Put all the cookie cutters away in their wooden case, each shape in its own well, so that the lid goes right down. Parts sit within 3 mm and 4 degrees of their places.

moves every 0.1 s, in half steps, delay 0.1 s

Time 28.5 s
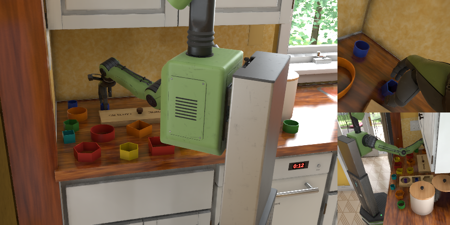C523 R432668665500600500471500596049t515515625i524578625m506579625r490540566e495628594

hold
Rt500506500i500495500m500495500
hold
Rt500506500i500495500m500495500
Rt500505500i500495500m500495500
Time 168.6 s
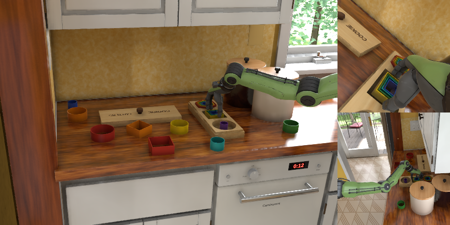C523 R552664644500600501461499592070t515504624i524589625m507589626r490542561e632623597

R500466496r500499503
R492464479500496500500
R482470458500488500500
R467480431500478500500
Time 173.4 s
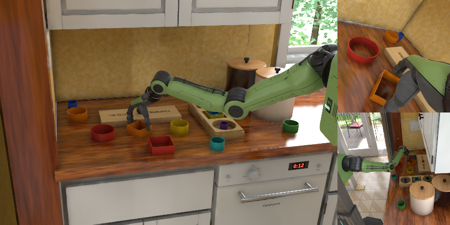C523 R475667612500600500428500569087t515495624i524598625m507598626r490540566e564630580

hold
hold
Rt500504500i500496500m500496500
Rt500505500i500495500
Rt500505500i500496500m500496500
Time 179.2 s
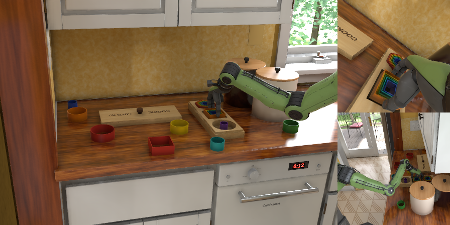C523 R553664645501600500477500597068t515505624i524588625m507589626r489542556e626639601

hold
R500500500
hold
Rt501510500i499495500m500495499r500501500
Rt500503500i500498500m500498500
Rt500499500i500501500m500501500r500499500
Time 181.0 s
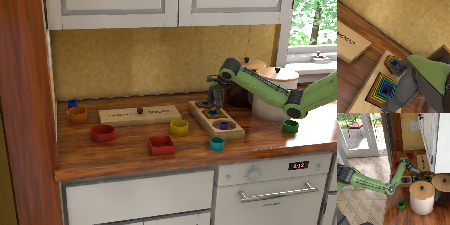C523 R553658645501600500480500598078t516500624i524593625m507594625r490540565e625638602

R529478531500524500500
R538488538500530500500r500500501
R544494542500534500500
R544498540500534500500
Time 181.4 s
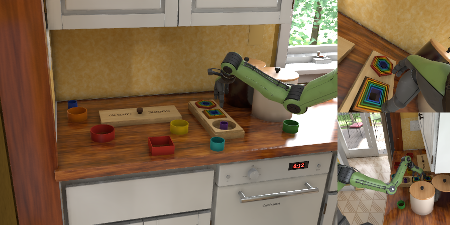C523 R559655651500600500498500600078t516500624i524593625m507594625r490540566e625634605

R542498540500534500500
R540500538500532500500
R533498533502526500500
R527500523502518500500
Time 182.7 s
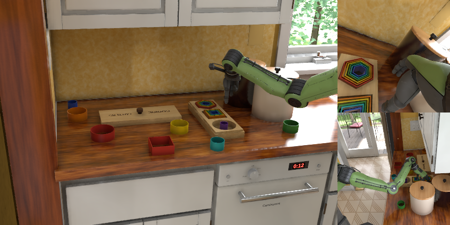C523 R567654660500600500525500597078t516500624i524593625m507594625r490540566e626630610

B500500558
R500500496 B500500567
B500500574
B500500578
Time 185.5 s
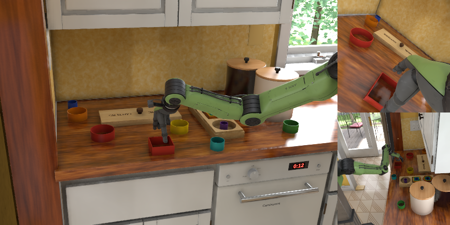C523 R497660578500600500472500596096t515490624i524602626m507603625r490540566e574631568

R502532500500498500500
R500524500
R500516500
hold
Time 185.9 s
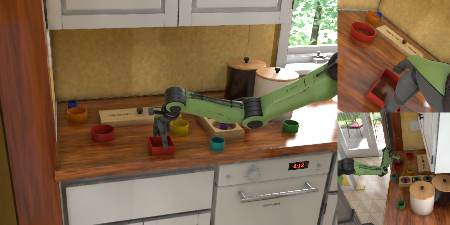C523 R497667578500600500471500596096t515490624i524601626m507603625r490540566e576633568

hold
hold
Rt500506501i500499500m500496500
Ri500498500
Rt500505500i500499499m500495500
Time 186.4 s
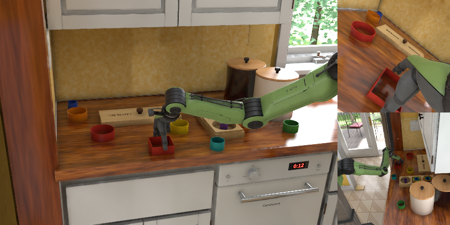C523 R497667578500600500471500596091t515494625i524599626m507601625r490540566e576634568

Rt500504500m500495500
Rt500503500m500495500
Rt500504500i500504498m500495500
Rt500499500i500508498m500495500
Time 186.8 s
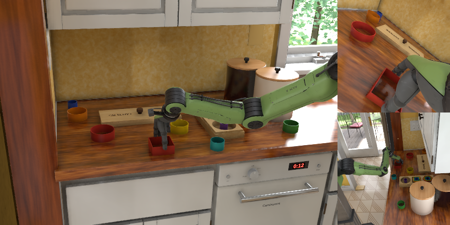C523 R497667578500600500471500596082t515498625i523596627m507595625r490540566e576634568

Rm500495500
Rt500503501i500505499m500499500
Rt501511501i500499500r500501498
Rt501515501i500496501m500498500r500500497
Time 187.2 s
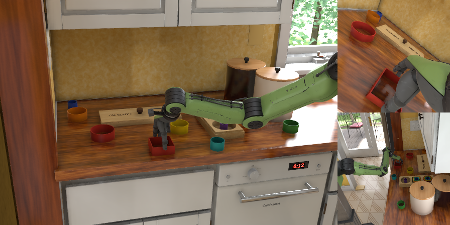C523 R497667578500600500471500596084t515498625i523602626m507593625r490540566e576634568

Ri500496501m500494499
Rt499508500m500491500r500500497
R500490500m500490500r500500497
R500478500500502500500t499508500i500498501m500489500r500500497
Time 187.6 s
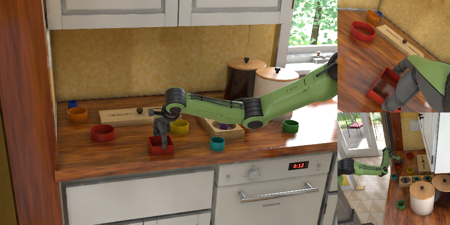C523 R497667578500600500471500596079t515503625i523598626m507595625r490540562e576634568

R500462500m500491499r500501497
R498454500500502500500
R483454514500498500500t500510500r500501497
R467462532500494500500
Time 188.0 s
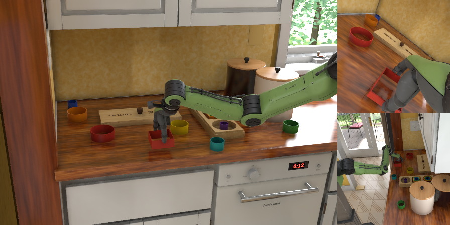C523 R497659579500600500472500596079t515502625i523597627m507594625r490541559e575631568

R445472552500484500500
R430484565500476500500m500491500r500501499
R436492561500476500500
R452498545500480502500
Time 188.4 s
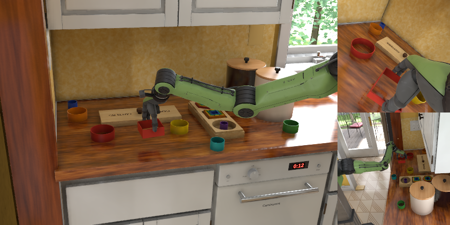C523 R485655590501600500461501592079t515502624i523597627m507594625r490542557e569623568

R474498523500488502500
hold
hold
hold
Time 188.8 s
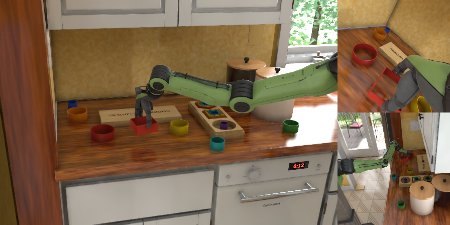C523 R481654594500600499455501589079t515502624i523597627m507594625r490542556e565618567

B497500499
B488500495
B474500490
B460501484
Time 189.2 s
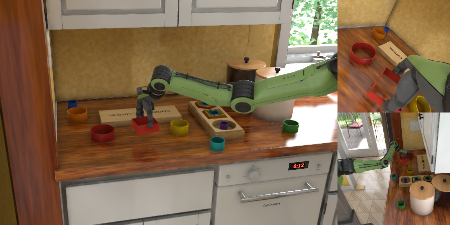C523 R483655596500600500455500589079t515502624i523597627m507594625r490542556e567619568

B449501479
R509496505t499510501r500501499 B440501476
R502498502 B435501476
B434502474
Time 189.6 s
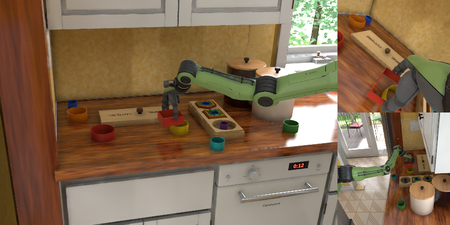C523 R509655616500600500461500592079t515502625i523597627m507594625r490543556e589619582

B436502475
B441501478
B448501482
R497500492 B460501484
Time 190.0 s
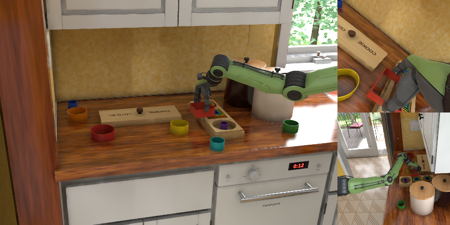C523 R541654637500600499467500594079t515502625i523597627m507594625r490543555e619618598

B473500489
B487500496
R494504497
hold
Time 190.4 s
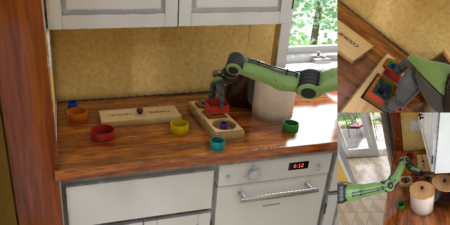C523 R554654644500600499470500595079t515502625i523597627m507594625r490543555e633619604

hold
hold
R504498502
hold
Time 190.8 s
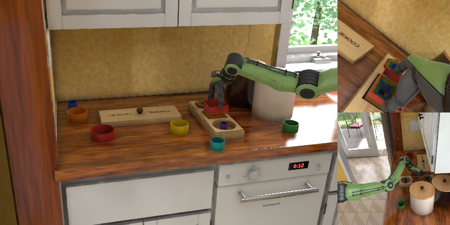C523 R553654644500600500470500595079t515502625i523597627m507594625r490543555e633619604

hold
hold
hold
R498504496502496502500
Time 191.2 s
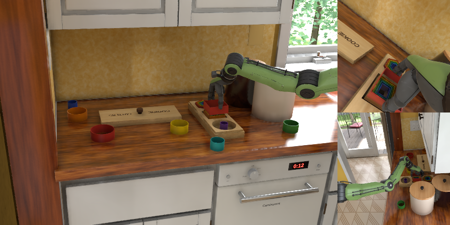C523 R553654644500600500470500595079t515502625i523597627m507594625r490543555e633619604

R493510493504494504500
R493520495
R498524498500498502500
R500526500
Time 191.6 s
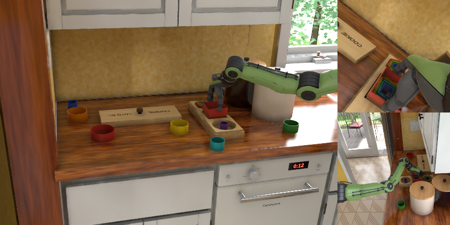C523 R552657644498600501467498594079t515502625i523597627m507594625r490543555e634620604

R500524500
R500520500
R500520498
R500516498
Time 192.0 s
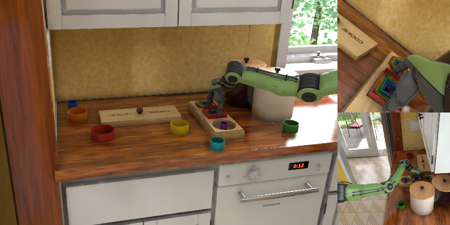C523 R552662644498600501467498594079t515502625i523597627m507594625r490543555e634622604

R500512498
hold
R502502500
hold
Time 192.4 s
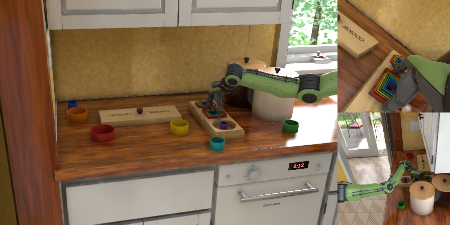C523 R552664644498600501467498594079t515502625i523597627m507594625r490543555e635623603

hold
Rt499507500m500493500
Rt500502500m500498500
Rt500499500i500501500m500501500
Rt500498500i500502499m500502500
Rt500498500m500503500
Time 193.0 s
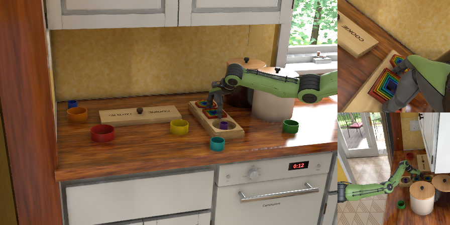C523 R553664644498600501467498594082t514500625i523598627m507595625r490543555e635623603

Rm500502500
Rt500498500m500502500
hold
R500498500
R500490500
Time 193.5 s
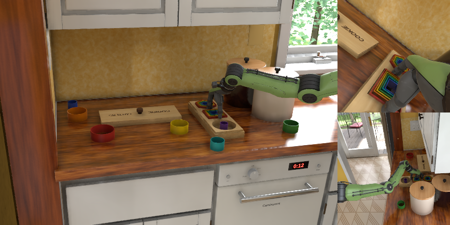C523 R553664644498600501467498594084t514497624i523595627m507598625r490543555e635623603

R500478500500502500500t500498500m500502500r500499502
R500466498i501505499r500499505
R500460498t501498500i501504498r500499505
R500462500500502500500r500499505
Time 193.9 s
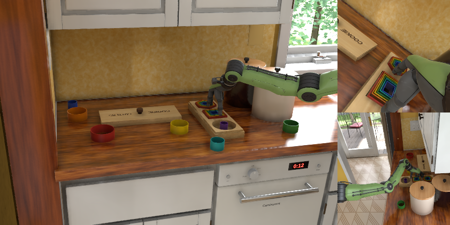C523 R552659644498600501468498595088t514495624i524597627m507600625r490542559e634621604

R500472500i500502499r500499505
R500484500t500499500r500499504
Rr500499503
hold
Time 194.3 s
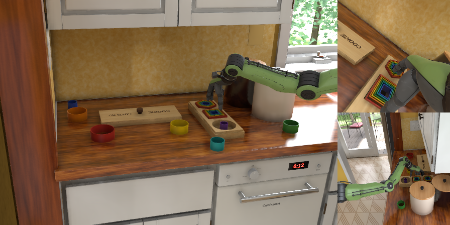C523 R552654644498600501468498595091t515494624i524600626m507600625r490541565e634620604

hold
B502500500
B508500501
B518500503
B528500505
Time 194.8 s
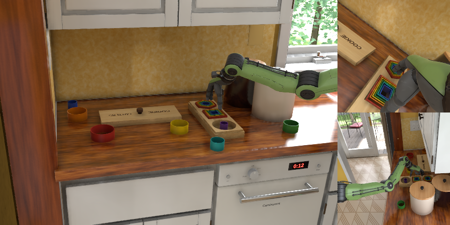C523 R551654643497600501468498595091t515494624i524600626m507600625r490540566e633620604

B537500507
B545500509
B553501510
B559501510
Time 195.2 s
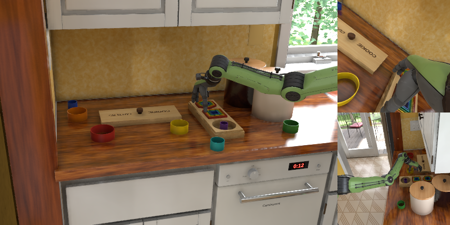C523 R533654635498600501466498594091t515494624i524600626m507600625r490540566e618620599

B565501510
B569501510
B572501511
B573501511
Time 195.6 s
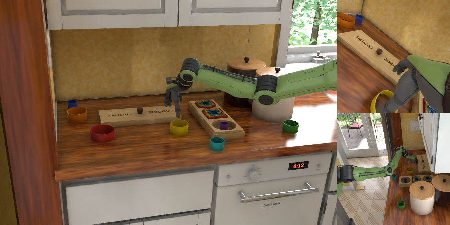C523 R504654621498600501463498593091t515494624i524600626m507600625r490540566e591620587

B574501511
B573501512
B571501511
B567501510
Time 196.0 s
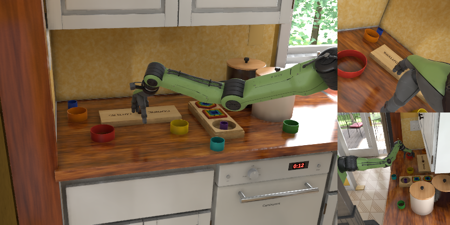C523 R472654604498600501460498592091t515494624i524600626m507600625r490540566e560620574

B562500509
B555500508
B548500508
B540500508
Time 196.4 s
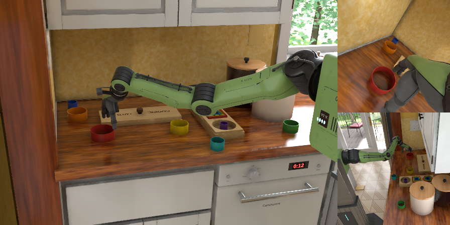C523 R446655591498600501458498591091t515494624i524600626m507600625r490540566e534620562

B532500506
B522500505
B513500503
B506500499
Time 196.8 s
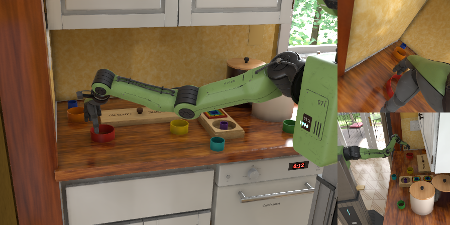C523 R433655583498600501457498590091t515494624i524600626m507600625r490540566e520620555

B507500493
B515500485
B526500476
R494504499 B536499468
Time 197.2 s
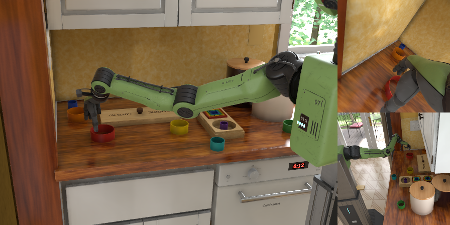C523 R433654586497600501459498591091t515494624i524600626m507600625r490540566e518620555

B545499460
R498502502 B552498454
B558497449
B564497443
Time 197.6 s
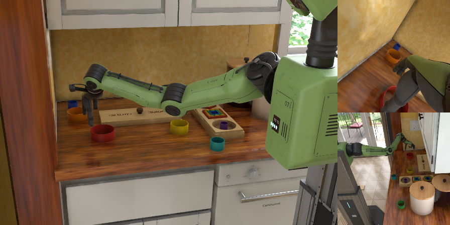C523 R428654600498600501470498595091t515494624i524600626m507600625r490540566e509620559

B568496441
R498502500 B572496438
B573496436
B574496437
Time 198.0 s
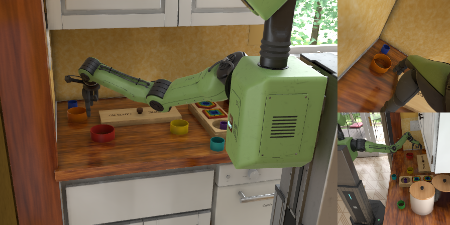C523 R424654622498600501487498599091t515494624i524600626m507600625r490540566e498619567

B573496436
B572496437
B568496440
B564496444
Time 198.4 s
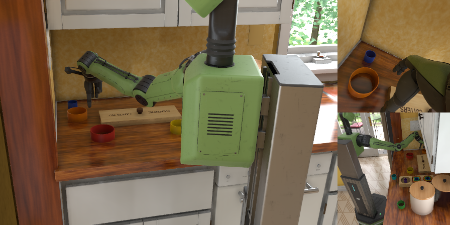C523 R423655646498600502505498600091t515494624i524600626m507600625r490540566e486619578

B558497450
B552497457
B544498463
B536498470
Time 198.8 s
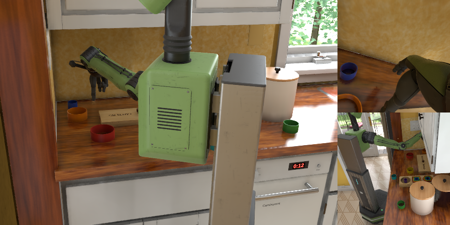C523 R426655665499600502519498598091t515494624i524600626m507600625r490540566e479619589

R502498498 B526499478
B517499486
R500496496
hold
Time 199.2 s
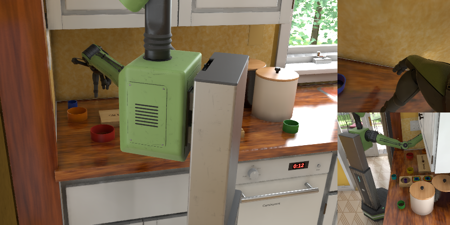C523 R428655672499600502525499597091t515494624i524600626m507600625r490540566e475619595

hold
hold
hold
hold
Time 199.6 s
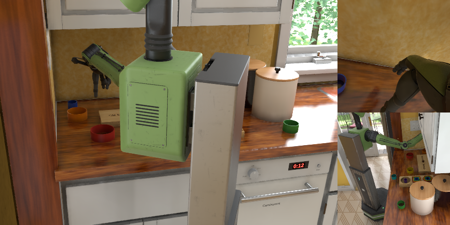C523 R428654671498600502524499597091t515494624i524600626m507600625r490540566e475620595

hold
hold
R486498497501500506500t500507500i500493500m500492500
R468500497503502512500t500512500i500489500m500488500
